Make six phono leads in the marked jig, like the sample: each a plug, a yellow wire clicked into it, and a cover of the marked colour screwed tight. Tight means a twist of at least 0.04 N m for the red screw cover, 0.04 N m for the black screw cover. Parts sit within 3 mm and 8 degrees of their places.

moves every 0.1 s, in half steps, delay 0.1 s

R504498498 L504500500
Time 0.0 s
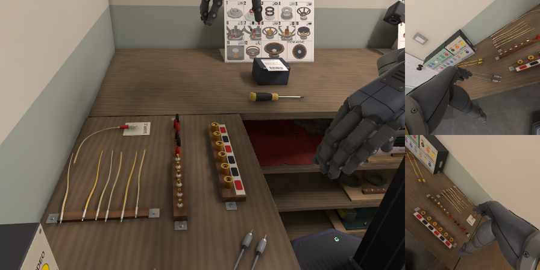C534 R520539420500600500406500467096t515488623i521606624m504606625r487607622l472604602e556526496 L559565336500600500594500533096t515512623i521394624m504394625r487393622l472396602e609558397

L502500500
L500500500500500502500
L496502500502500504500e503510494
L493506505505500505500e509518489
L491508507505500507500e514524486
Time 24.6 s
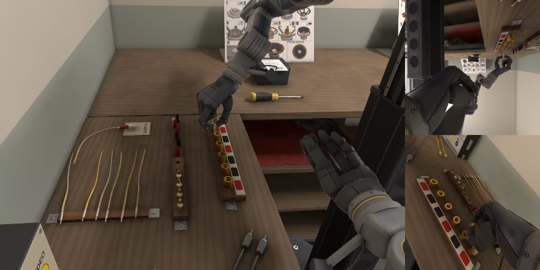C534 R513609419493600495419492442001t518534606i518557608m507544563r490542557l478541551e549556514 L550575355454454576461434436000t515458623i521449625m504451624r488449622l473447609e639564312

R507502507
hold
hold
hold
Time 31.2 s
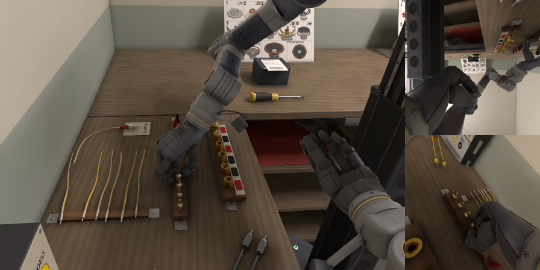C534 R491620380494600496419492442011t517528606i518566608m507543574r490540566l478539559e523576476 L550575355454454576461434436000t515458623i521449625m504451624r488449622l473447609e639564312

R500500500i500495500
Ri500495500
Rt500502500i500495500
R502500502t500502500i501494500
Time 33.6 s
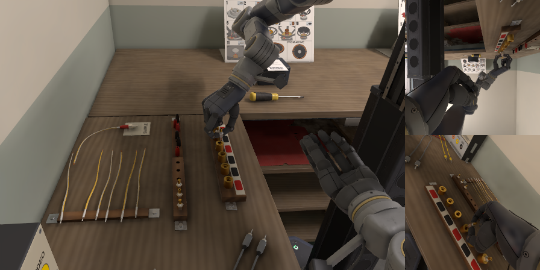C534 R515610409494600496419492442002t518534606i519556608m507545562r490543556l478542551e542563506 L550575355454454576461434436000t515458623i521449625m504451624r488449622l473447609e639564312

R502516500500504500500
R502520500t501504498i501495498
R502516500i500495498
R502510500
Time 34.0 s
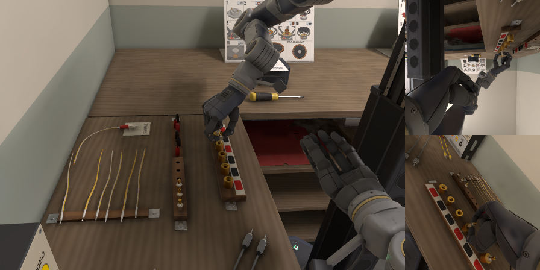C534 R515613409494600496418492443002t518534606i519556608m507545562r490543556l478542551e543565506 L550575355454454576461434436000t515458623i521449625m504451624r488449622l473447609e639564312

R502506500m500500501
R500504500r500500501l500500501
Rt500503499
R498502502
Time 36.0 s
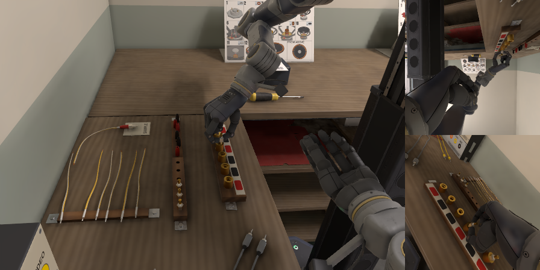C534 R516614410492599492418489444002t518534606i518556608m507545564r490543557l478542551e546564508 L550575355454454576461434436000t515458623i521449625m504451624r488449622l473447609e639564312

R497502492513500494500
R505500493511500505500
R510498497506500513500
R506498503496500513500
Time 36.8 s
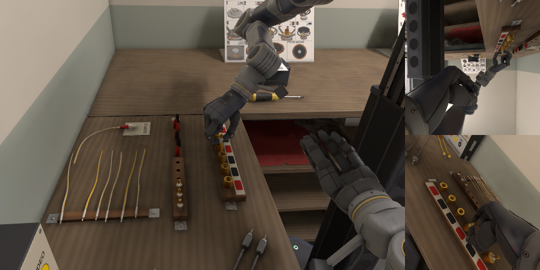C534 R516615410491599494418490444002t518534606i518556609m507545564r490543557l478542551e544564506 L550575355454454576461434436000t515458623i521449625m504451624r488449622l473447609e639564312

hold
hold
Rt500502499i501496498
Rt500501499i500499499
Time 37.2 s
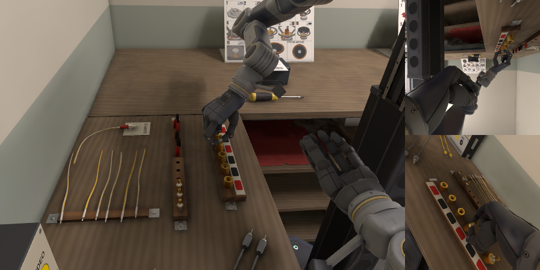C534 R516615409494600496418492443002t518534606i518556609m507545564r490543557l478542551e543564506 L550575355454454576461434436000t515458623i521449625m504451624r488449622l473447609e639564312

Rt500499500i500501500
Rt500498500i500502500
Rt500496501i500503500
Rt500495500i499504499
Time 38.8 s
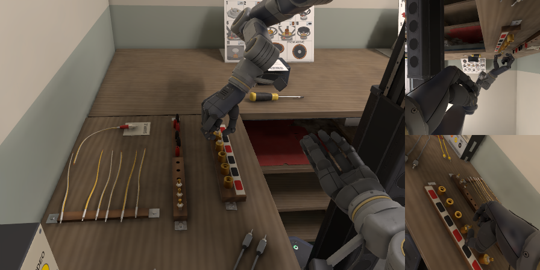C534 R515609408494600495418492444012t517528606i517566608m507544574r490540565l478540559e541565505 L550575355454454576461434436000t515458623i521449625m504451624r488449622l473447609e639564312

R452492425e439544419
R445506414500498500500e444542410
R443514412e451530411
R445518414e453518417
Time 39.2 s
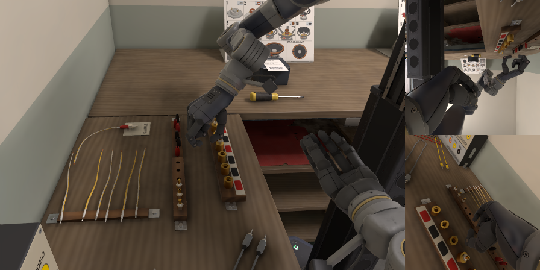C534 R505607393494600496418493443012t517528606i517566608m507544574r490540566l479539559e529573488 L550575355454454576461434436000t515458623i521449625m504451624r488449622l473447609e639564312

R450520422498498502500e459508427
R458516435e466500442
R465512450
R480506472
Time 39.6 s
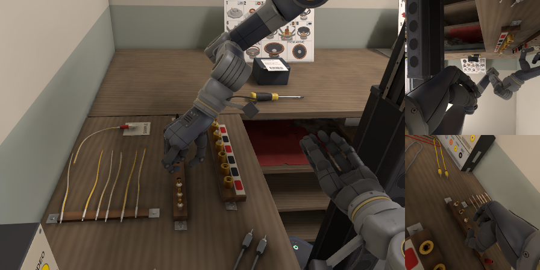C534 R494611376495600496419493442012t517528606i517566608m507544574r490540566l479539559e519575471 L550575355454454576461434436000t515458623i521449625m504451624r488449622l473447609e639564312

hold
hold
hold
R502500502
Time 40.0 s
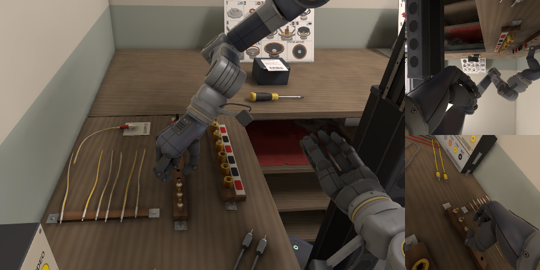C534 R491612372494600495419492442012t517528606i517566608m507544574r490540566l479539559e518575468 L550575355454454576461434436000t515458623i521449625m504451624r488449622l473447609e639564312

hold
R500502502
R500516502
R502530502
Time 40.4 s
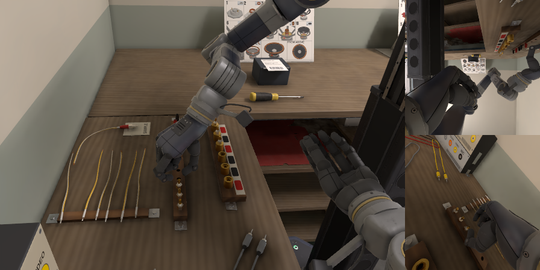C534 R491613372494600495419492442012t517528606i517566608m507544574r490540566l479539559e518575468 L550575355454454576461434436000t515458623i521449625m504451624r488449622l473447609e639564312

R502534502
R502530502500498500500
R500520502
R502512502
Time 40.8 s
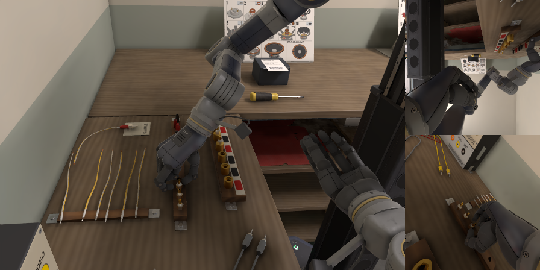C534 R491619372494600495419492441012t517528606i517566608m507544574r490540566l479539559e521577469 L550575355454454576461434436000t515458623i521449625m504451624r488449622l473447609e639564312

hold
Rt500500501
hold
Rt500499502
Rt500503501i500496500
Rt501504501i501495500
R500502502i501495500
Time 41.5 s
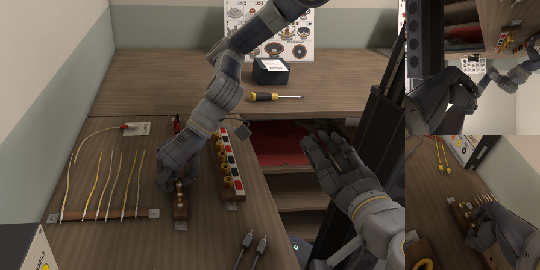C534 R492620372494600495419492441010t517529606i517565608m507544574r490540566l479539559e521578469 L550575355454454576461434436000t515458623i521449625m504451624r488449622l473447609e639564312

Ri501495500m499500501
Rt500502501i500495500
Ri500495500
R500500500t500500501i501495500
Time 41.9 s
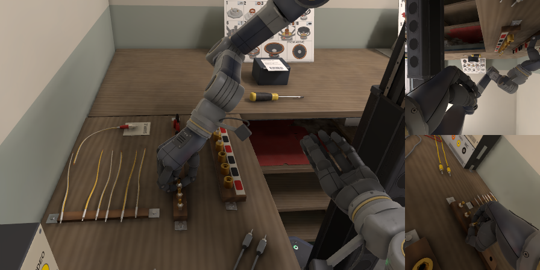C534 R491620372494600495419492441003t518533606i518559608m506543574r490540566l479539559e521578469 L550575355454454576461434436000t515458623i521449625m504451624r488449622l473447609e639564312

R500494502t500500499i500498498r500500499
R502486502t501503498i501497497m500500497r500500497l500500498
R502476502t501506497i501496497l501500497e488490500
R504470503m500500497r500500497e488488500
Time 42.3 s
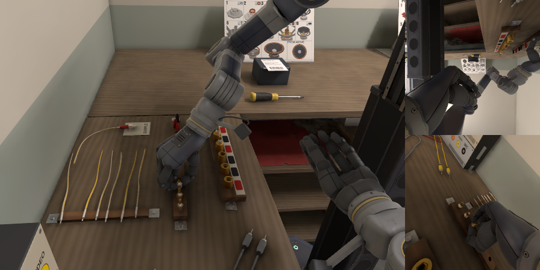C534 R491619372494600495419492441002t518533606i519557607m506544574r490540565l479539559e521578469 L550575355454454576461434436000t515458623i521449625m504451624r488449622l473447609e639564312

R513464508t500506498i501494498m500500497r500500497l501501497e495492505
R526462517m500500497r500500497e501496512
R539468535m501500497r500500497l500500498e511500527
R551474550i501493496m501500497r500501497l500500498e523502541
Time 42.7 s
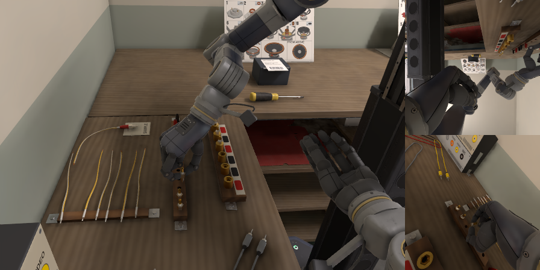C534 R494612374494600495419492441001t518534606i519557608m506544569r490540561l479540555e520576470 L550575355454454576461434436000t515458623i521449625m504451624r488449622l473447609e639564312

R558484561e535502554
R559494567t501506497m500500497r500501497l500501498e542498561
R559502565e540492563
R556506559e536484560
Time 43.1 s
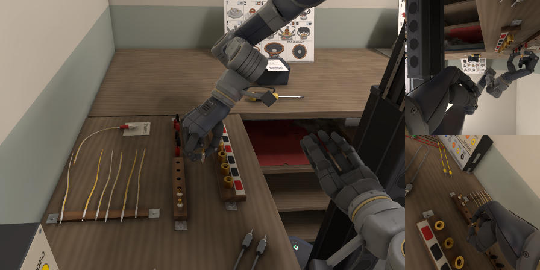C534 R506608386493600495419492441001t518534606i519556608m507544566r490541558l479540553e527576482 L550575355454454576461434436000t515458623i521449625m504451624r488449622l473447609e639564312

R548508548m500501498r500501499l500501499e528480549
R539510535
R523506519
R507502507r499502499
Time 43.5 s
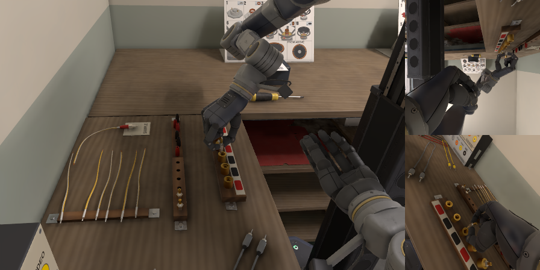C534 R516610397493600495419492441001t518534606i519556608m507545563r490542556l478541551e533572493 L550575355454454576461434436000t515458623i521449625m504451624r488449622l473447609e639564312

hold
hold
hold
R502508502500504500500i500494497
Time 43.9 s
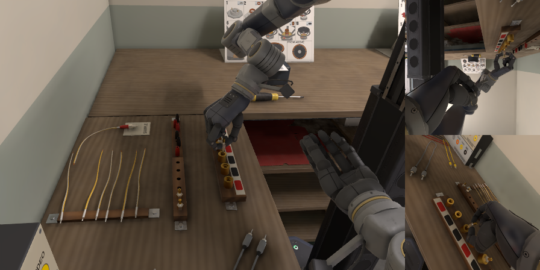C534 R517610398494600495419492441001t518534606i519556608m507545563r490543556l478542551e534572494 L550575355454454576461434436000t515458623i521449625m504451624r488449622l473447609e639564312

R502518502500506500500t501505498
R502520502i500495497
R502516502500502502500t501504498
R502510500i501495498
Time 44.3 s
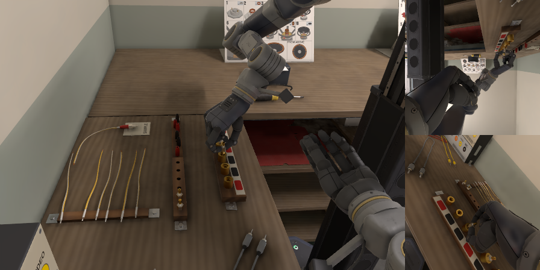C534 R517613398494600495418492443002t518534606i518557608m507545563r490543556l478542551e535573494 L550575355454454576461434436000t515458623i521449625m504451624r488449622l473447609e639564312

R502504498500500500500
R500502498i501496498
R498502500r500500501
R498502502
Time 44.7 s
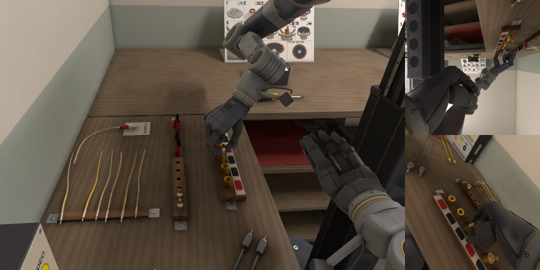C534 R517614398493600495418492444001t518534606i519556608m507545563r490543556l478542551e535573494 L550575355454454576461434436000t515458623i521449625m504451624r488449622l473447609e639564312

R499504504
R502504504t500503499m500500501r500499500l501500501
hold
hold
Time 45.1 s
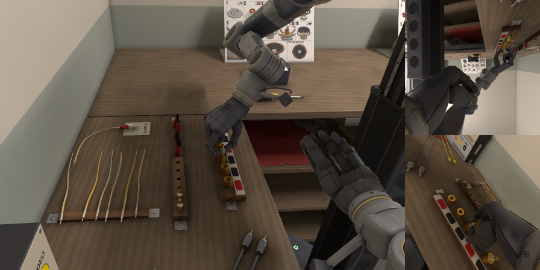C534 R517614398493600495418492444001t518534606i519557608m507545563r490543557l478542551e535573494 L550575355454454576461434436000t515458623i521449625m504451624r488449622l473447609e639564312

R502502500
hold
hold
R500500502
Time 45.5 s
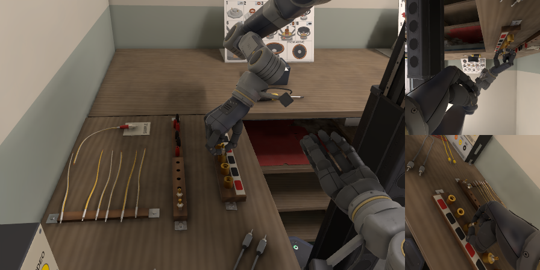C534 R517614398493600495418492444001t518534606i519557608m507545564r490542557l479542552e535573494 L550575355454454576461434436000t515458623i521449625m504451624r488449622l473447609e639564312

R500498502
R502500504497500504500
R504502503495500509500
R502502504496500499500
R496500502497500488500
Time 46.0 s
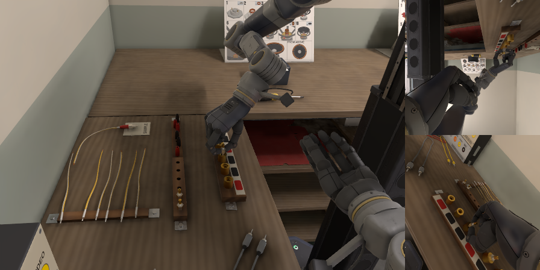C534 R517614398490599494418488444002t518534606i519557608m507545564r490542557l479542552e536572495 L550575355454454576461434436000t515458623i521449625m504451624r488449622l473447609e639564312

R494500499505500489500
R497500494513500494500
R505498493513500504500
R510498497506500513500
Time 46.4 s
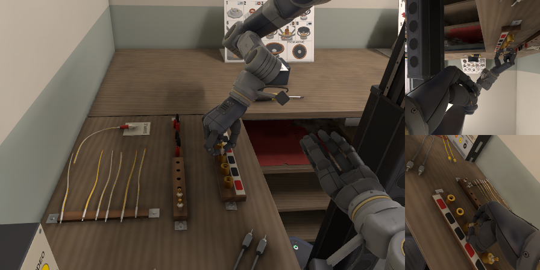C534 R516615398497600497417496444002t518534606i519557608m507545564r490542557l479542552e534573493 L550575355454454576461434436000t515458623i521449625m504451624r488449622l473447609e639564312

R506500503496500513500
R503500508487500506500
R501500506492500497500
R500502500501500494500
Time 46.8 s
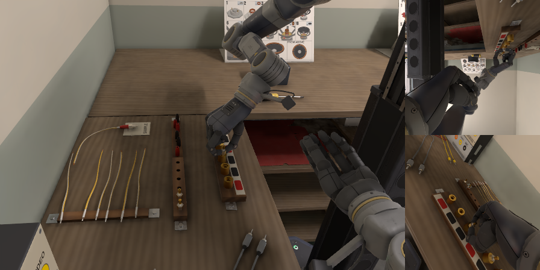C534 R517615398490599495418489444002t518534606i519557608m507545564r490542557l479542552e535572494 L550575355454454576461434436000t515458623i521449625m504451624r488449622l473447609e639564312

R500502498503500496500
hold
hold
R502498502
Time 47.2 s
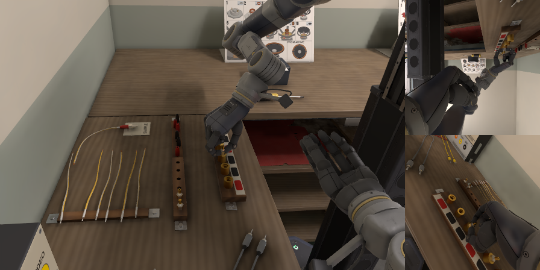C534 R517615398493600496417492444002t518534606i519557608m507545564r490542557l479542552e534573494 L550575355454454576461434436000t515458623i521449625m504451624r488449622l473447609e639564312

Ri500497498
Rt500501500i500499500
Rt500499500i500501500
Rt500498500i500502500
Rt500496501i500503500
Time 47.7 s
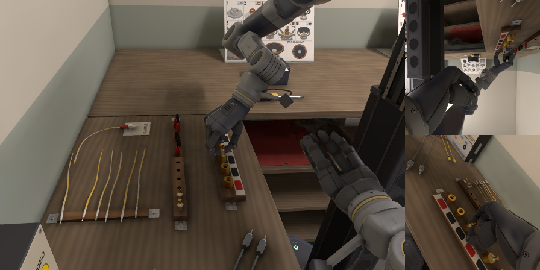C534 R517615398493600496417492444003t518533607i518557609m507545564r490542557l479542552e534573494 L550575355454454576461434436000t515458623i521449625m504451624r488449622l473447609e639564312

Rt500495501i500504500
Rt499496500i499507500m500499505r500500502l500500502
Rt499499499i499505499m500499507r500498506l501498505
Rm500499507
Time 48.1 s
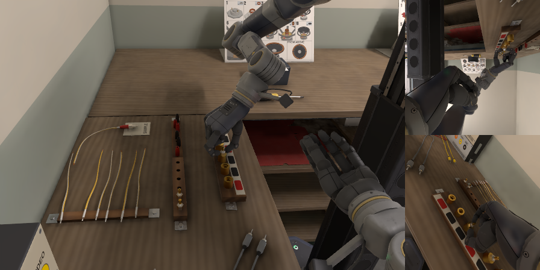C534 R517615398493600496417492444010t518528607i518563608m507544565r490542557l478542552e534573494 L550575355454454576461434436000t515458623i521449625m504451624r488449622l473447609e639564312

Rm500500505r500500504l500499502
Rr500500502l500500502
Rm499500502r500500502
R502496502r500500502l500500502
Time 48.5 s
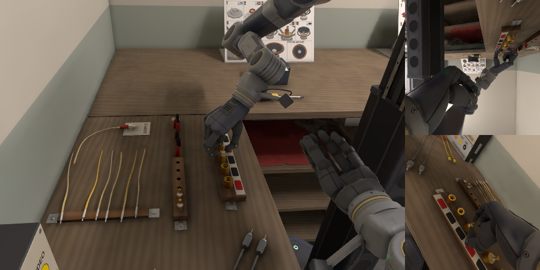C534 R517615398493600496417492444011t517528607i517565608m507543573r490541564l479540557e534573494 L550575355454454576461434436000t515458623i521449625m504451624r488449622l473447609e639564312

R502484502m500500501r500500502
R500472498
R490464487l501499501
R481462474
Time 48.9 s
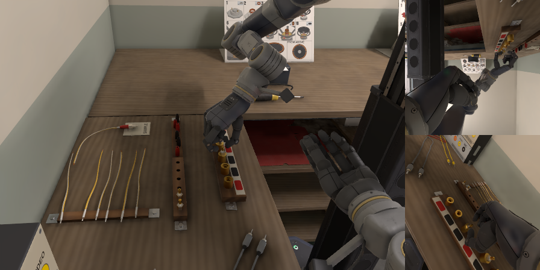C534 R516611397493600496417492444011t517528607i517566608m506543574r490541566l478540559e534573493 L550575355454454576461434436000t515458623i521449625m504451624r488449622l473447609e639564312

R466474454500498500500e471522445
R454490435e463522430
R446504424500498500500e462518424
R442514421e462508426 Lt500499499
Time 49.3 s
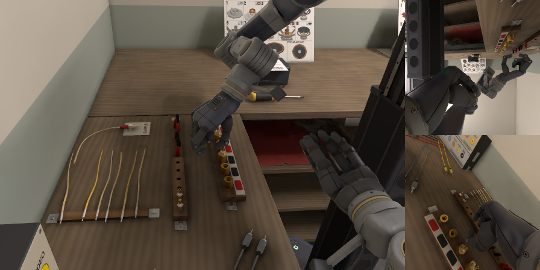C534 R508606386494600496418493443011t517528606i517566608m506543574r490541566l479539560e528577481 L550575355454454576461434436000t515458623i521449625m504451624r488449622l473447609e639564312

R442518423498498502500e463498432
R447520430498498502500e464492440
R457518443 Lt500498500i500502500
R466512456
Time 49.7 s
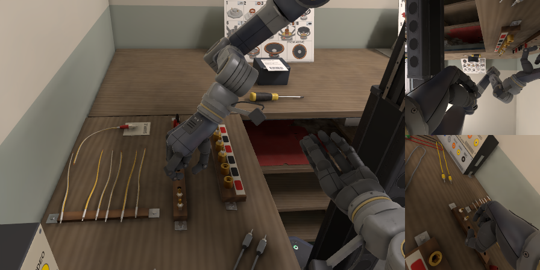C534 R496611369494600496419493442011t517528606i517566608m506543574r490541566l479539560e520577466 L550575355454454576461434436000t515459623i521449625m504451624r488449622l473447609e639564312

R481506476
Li500503499
hold
hold
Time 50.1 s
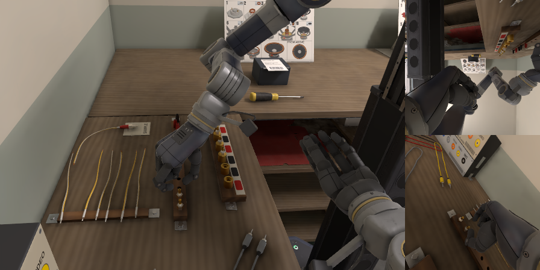C534 R492612365494600496419492442011t517528606i517566608m506543574r490541566l479539560e517576460 L550575355454453576461434436000t515459623i522449626m504451625r488449622l473447609e639564312

hold
hold
R502516502500498500500
R502532502
R500534504
